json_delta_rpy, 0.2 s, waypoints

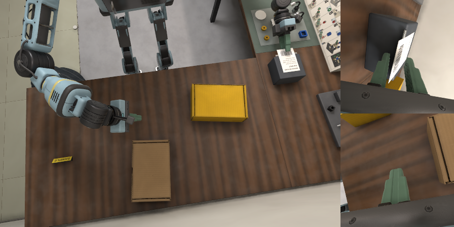R 550 -84 143, -4 56 -83, 97 -18 -17, 0. L 351 620 80, 93 -4 -35, 35 -2 94, 26. Base. Camera 788 -14 1008, -26 6 -96, 20 98 1

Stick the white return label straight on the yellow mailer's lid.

{"left": {"grip": 0.00}}
